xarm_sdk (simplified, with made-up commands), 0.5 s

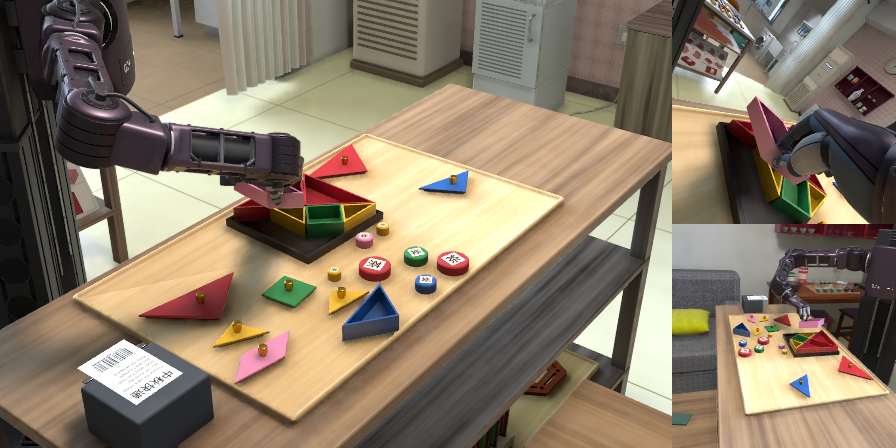R 385 -245 93, 1 28 -96, -1 96 28, 0, tips 12 37 104, 19 46 105, 5 46 105, -8 35 47, -18 35 42. Base. Camera 459 -1608 838, 1 86 -51, 100 -2 -1
arm.set_servo_cartesian([384.6, -245.2, 93.1, 163.5, 0.6, -179.4])
arm.set_gripper_position(0)
arm.move_thumb(12.2, 36.7, 104.1)
arm.move_index(18.8, 46.2, 104.9)
arm.move_middle(5.2, 45.7, 105.2)
arm.move_ring(-8.1, 35.3, 46.8)
arm.move_little(-18.4, 35.5, 42.5)
base.move(0.0, 0.0, 0.0)

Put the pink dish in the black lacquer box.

arm.set_servo_cartesian([381.3, -249.3, 77.3, 164.0, 0.3, -177.5])
arm.move_thumb(17.2, 71.8, 81.1)
arm.move_index(15.8, 26.1, 93.9)
arm.move_middle(3.4, 25.1, 92.1)
arm.move_ring(-9.1, 36.3, 46.8)
arm.move_little(-18.2, 35.5, 42.4)
base.move(0.0, -0.1, 0.0)
